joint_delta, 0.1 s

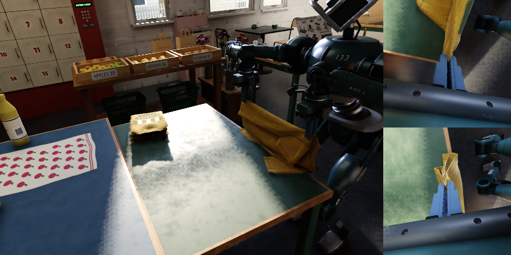R joints 96 50 -84 119 99 -98 -20, 384 -182 177, 0 -1 -100, -100 0 0, 4. L joints 88 50 -74 118 95 -103 -21, 390 189 175, 0 0 -100, -100 0 0, 4. Torso joints 282. Base. Camera 1036 695 618, -35 -81 -47, -90 43 -7

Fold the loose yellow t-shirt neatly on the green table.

R503501502502505497501496 L507501498502507500502496
